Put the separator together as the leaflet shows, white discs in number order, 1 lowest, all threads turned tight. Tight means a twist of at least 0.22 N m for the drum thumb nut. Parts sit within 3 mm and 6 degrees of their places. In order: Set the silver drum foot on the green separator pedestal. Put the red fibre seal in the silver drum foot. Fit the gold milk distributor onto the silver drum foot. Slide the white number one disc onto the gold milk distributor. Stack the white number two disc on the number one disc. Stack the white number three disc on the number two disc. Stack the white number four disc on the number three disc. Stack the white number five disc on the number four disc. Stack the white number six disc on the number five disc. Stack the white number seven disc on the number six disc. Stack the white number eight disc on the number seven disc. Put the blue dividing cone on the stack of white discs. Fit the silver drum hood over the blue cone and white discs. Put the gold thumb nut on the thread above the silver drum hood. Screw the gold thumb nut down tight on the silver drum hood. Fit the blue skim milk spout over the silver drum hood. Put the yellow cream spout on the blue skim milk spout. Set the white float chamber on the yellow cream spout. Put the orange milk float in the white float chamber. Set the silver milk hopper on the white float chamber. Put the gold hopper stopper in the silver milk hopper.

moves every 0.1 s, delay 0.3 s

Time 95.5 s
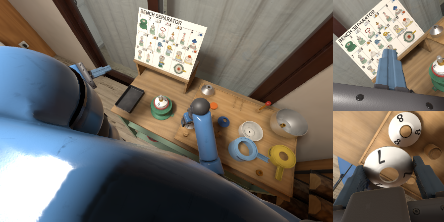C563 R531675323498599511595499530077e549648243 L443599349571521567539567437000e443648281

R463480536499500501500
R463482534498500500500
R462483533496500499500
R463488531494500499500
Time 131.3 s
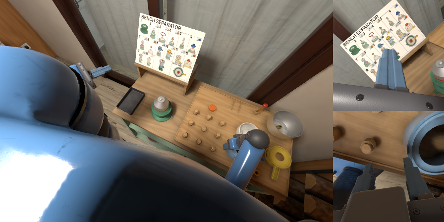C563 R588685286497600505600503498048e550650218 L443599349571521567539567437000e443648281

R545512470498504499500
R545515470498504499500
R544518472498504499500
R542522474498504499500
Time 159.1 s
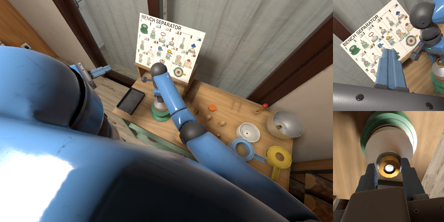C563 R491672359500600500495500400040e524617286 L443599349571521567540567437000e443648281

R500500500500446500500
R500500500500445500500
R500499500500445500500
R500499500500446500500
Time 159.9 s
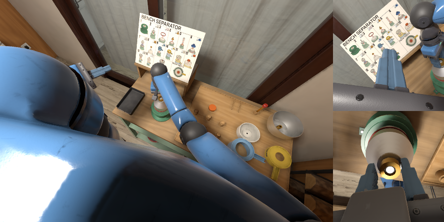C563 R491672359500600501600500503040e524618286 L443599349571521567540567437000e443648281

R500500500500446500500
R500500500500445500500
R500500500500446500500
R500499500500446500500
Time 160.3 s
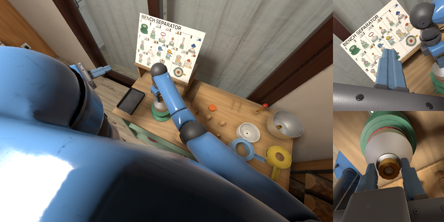C563 R491673359500600500566500575040e524617286 L443599349571521567540567437000e443648281

R501500500500446500500
R500500500500446500500
R500500500500446500500
R500499500500446500500
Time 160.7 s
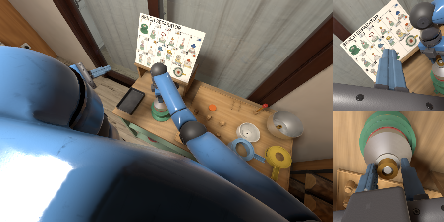C563 R491673359500600500500500600040e524617286 L443599349571521567540567437000e443648281

R500499499500446500500
R500500499500446500500
R500500500500445500500
R500500500500458500500
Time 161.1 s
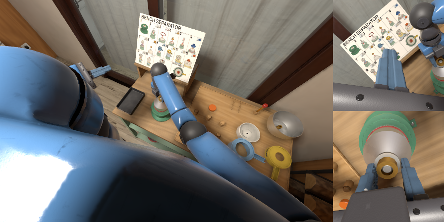C563 R491673359500600500420500561040e524617286 L443599349571521567540567437000e443648281

R500500500500480500500
hold
hold
R500499500500500500460
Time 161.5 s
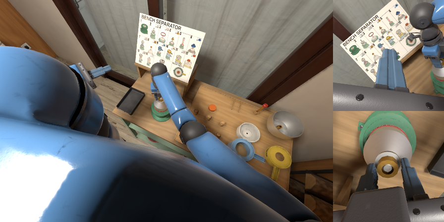C563 R491673359500600500401500490040e524617286 L443599349571521567540567437000e443648281

hold
hold
hold
hold
hold
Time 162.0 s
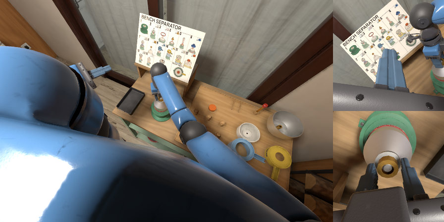C563 R491673359500600500401500485040e524617286 L443599349571521567540567437000e443648281

R500500500501512500500
R500500500501534500500
R499500500500549500500
R499500500500554500500
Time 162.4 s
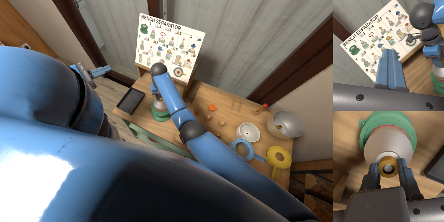C563 R491673359500600500401500487032e524617286 L443599349571521567539567437000e443648281

R499500500501554500500
R499500500501554500500
R498500500501555500500
R498501500501554501500
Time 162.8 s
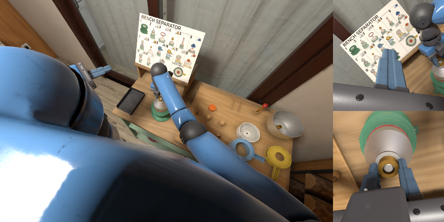C563 R491673359501600500412501548032e524617286 L443599349571521567539567437000e443648281

R498501501501554501500
R498501501501554501500
R498501501501554501500
R498501502501555501500
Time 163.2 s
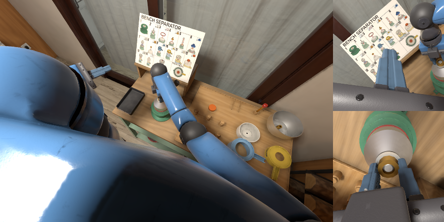C563 R491673359501600500485500599032e524617286 L443599349571521567539567437000e443648281

R498501502501555501500
R498501502501554500500
R498501502501554500500
R499501502501554501500
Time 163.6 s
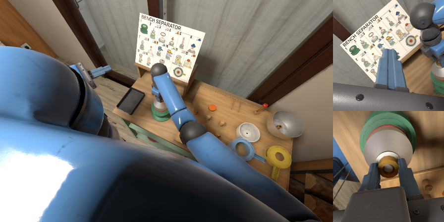C563 R491673359501600499563500578032e524617286 L443599349571521567539567437000e443648281

R499501502501554501500
R499501503501554500500
R499501503501554500500
R500501502502555500500
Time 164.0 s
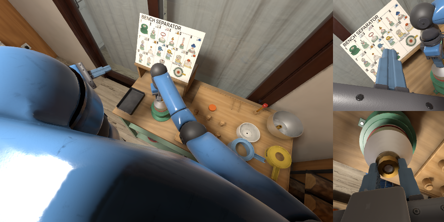C563 R491673358501600499600500508032e524617286 L443599349571521567540567437000e443648281

R500501502502555500500
R500501502501554500500
R500501502501554500500
R500501502501555500500
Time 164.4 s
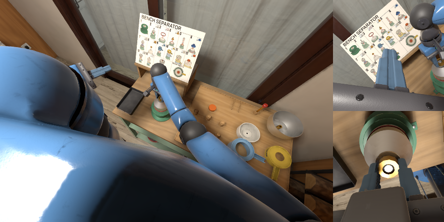C563 R491673358501600500573499432032e524617286 L443599349571521567540567437000e443648281

R501501502501555500500
R501501501501554500500
R501501501501554500500
R501501501501554500500
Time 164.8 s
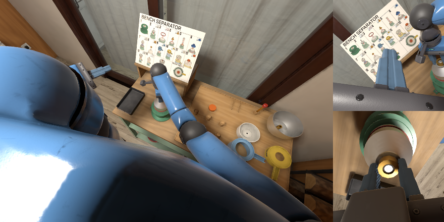C563 R491673359501600499510499401032e524617287 L443599349571521567540567437000e443648281

R501501501501542500500
R500501500501521500500
R500501500
hold
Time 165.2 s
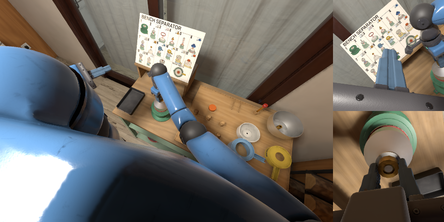C563 R491673359501600499435500424032e524617286 L443599349571521567540567437000e443648281

hold
R500501500500500500510
R500501500500500500508
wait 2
R500500500500487500500
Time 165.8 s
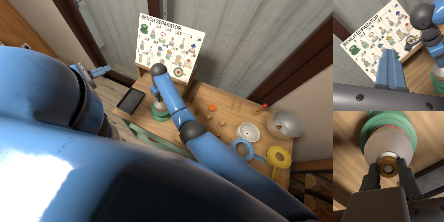C563 R491673359500600500421500438032e524617287 L443599349571521567540567437000e443648281

R500499500500465500500
R500499500500451500500
R500499500500447500500
R500500499500446500500
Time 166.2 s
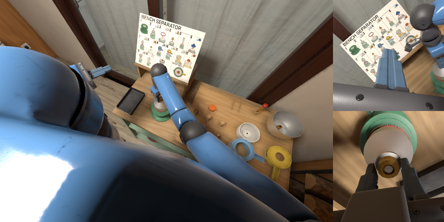C563 R491674359500600500426500432040e524617286 L443599349571521567540567437000e443648281

R500500499500445500500
R500500500500445500500
R500499500500446500500
R500499500500446500500
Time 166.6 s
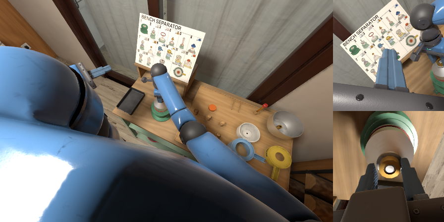C563 R491673359500600500495500400040e524617286 L443599349571521567540567437000e443648281

R501500500500446500500
R501500500500446500500
R500500500499446500500
R500500500499445499500
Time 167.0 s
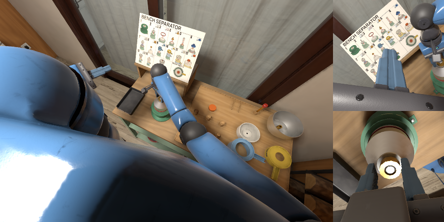C563 R491673359500600500570500428040e524618286 L443599349571521567540567437000e443648281

R500499500500446500500
R500500499500446500500
R500500499500446500500
R500499500500446500500
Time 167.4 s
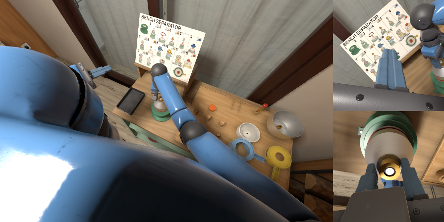C563 R491673359500600500600500503040e524617286 L443599349571521567540567437000e443648281

R500499500500446500500
R500500500500446500500
R500500500500445500500
R500500500500445500500
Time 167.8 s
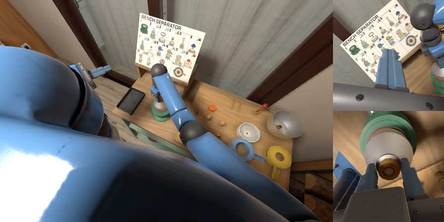C563 R491673359500600500566500575040e524617286 L443599349571521567540567437000e443648281

R500500500500446500500
R500500500500446500500
R500499500500446500500
R500499500500446500500
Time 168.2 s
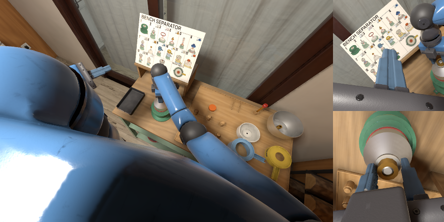C563 R491673359500600500489500599040e524617286 L443599349571521567540567437000e443648281

R500500500500446500500
R500500499500446500500
R500500499500446500500
R500500500500458500500
